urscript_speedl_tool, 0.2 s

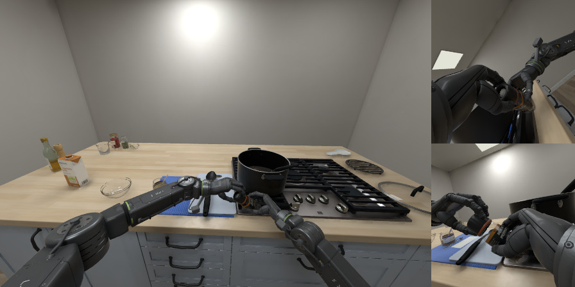R 133 422 442, -81 43 40, 19 -45 87, 36, tips 13 16 104, 18 64 105, 3 64 105, -11 63 102, -23 62 92. L 87 386 439, 76 64 9, -65 76 7, 33, tips 13 -17 104, 18 -63 105, 4 -63 105, -10 -57 102, -23 -59 91. Camera 543, 0 36 93, 100 0 0

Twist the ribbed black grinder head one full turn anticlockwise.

speedl(in_tool([0.000, 0.000, 0.000, 0.00, 0.00, 0.00]), a=5) # right
rq_move(190) # right
set_thumb([0.000, 0.000, 0.000]) # right
set_index([0.000, 0.000, 0.000]) # right
set_middle([0.000, 0.000, 0.000]) # right
set_ring([0.000, 0.000, 0.000]) # right
set_little([0.000, 0.000, 0.000]) # right
speedl(in_tool([0.003, -0.005, -0.005, 0.04, 0.00, -2.05]), a=5) # left
rq_move(197) # left
set_thumb([-0.001, -0.026, -0.009]) # left
set_index([-0.001, 0.009, -0.001]) # left
set_middle([0.000, 0.000, 0.000]) # left
set_ring([0.000, 0.000, 0.000]) # left
set_little([0.000, 0.000, 0.000]) # left
